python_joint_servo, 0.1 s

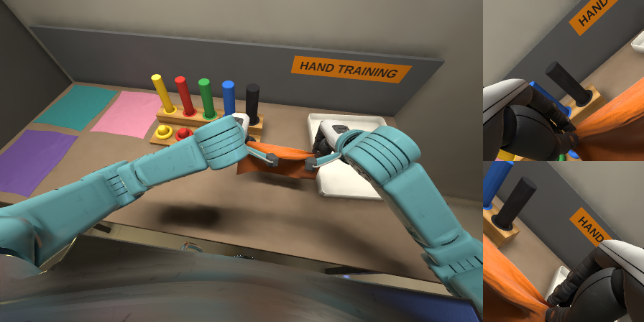R joints 31 31 -40 135 9 -98 48, 436 -147 1013, 18 1 -98, 98 5 18, 2, tips 13 32 124, 21 45 124, 4 53 124. L joints 43 17 -59 128 0 -111 63, 426 59 1013, 17 1 -98, -98 -5 -17, 0, tips 19 -46 122, 21 -59 126, 5 -46 123. Torso joints 370. Base. Head 9 57. Camera 116 10 1413, 53 8 -84, 15 -99 0
right.servo_j([0.537, 0.532, -0.695, 2.365, 0.159, -1.713, 0.833])
right.gripper.move(0.002)
right.move_thumb(0.013, 0.032, 0.124)
right.move_index(0.021, 0.045, 0.124)
right.move_middle(0.004, 0.053, 0.124)
left.servo_j([0.749, 0.298, -1.032, 2.232, 0.000, -1.931, 1.095])
left.gripper.move(0.000)
left.move_thumb(0.019, -0.046, 0.122)
left.move_index(0.021, -0.059, 0.126)
left.move_middle(0.005, -0.046, 0.123)
torso.move(0.370)
base.move(0.000, 0.000, 0.000)
head.move(0.149, 1.001)

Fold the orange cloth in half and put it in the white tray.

right.servo_j([0.538, 0.531, -0.696, 2.365, 0.157, -1.715, 0.833])
right.gripper.move(0.000)
right.move_thumb(0.016, 0.039, 0.122)
right.move_index(0.020, 0.042, 0.122)
left.servo_j([0.748, 0.300, -1.031, 2.234, 0.000, -1.931, 1.095])
left.move_thumb(0.016, -0.051, 0.120)
left.move_index(0.021, -0.048, 0.122)
left.move_middle(0.005, -0.047, 0.123)
base.move(0.002, -0.061, 0.000)
head.move(0.147, 1.001)
